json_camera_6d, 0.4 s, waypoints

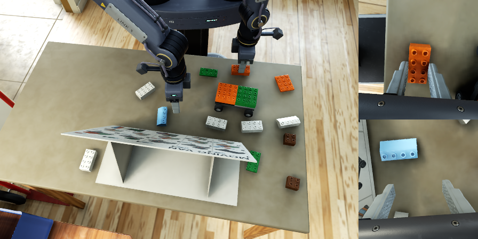R -8 -65 828, 5 46 88, 3 -89 46, 72. L 218 -190 921, 6 47 88, -11 88 -46, 30. Base. Camera 773, -5 -46 -88
{"right": {"position": [-0.008, -0.065, 0.828], "rotation": [-0.998, -0.001, 0.063, 0.030, -0.886, 0.463], "gripper": 0.072}, "left": {"position": [0.218, -0.190, 0.921], "rotation": [0.993, 0.067, -0.099, -0.105, 0.882, -0.459], "gripper": 0.030}, "base": [0.000, 0.000, 0.000]}

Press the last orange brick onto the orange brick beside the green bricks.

{"right": {"position": [-0.008, -0.065, 0.828], "rotation": [-0.998, -0.001, 0.062, 0.030, -0.886, 0.463], "gripper": 0.072}, "left": {"position": [0.219, -0.188, 0.925], "rotation": [0.993, 0.066, -0.098, -0.104, 0.881, -0.461], "gripper": 0.014}, "base": [0.000, 0.000, 0.000]}
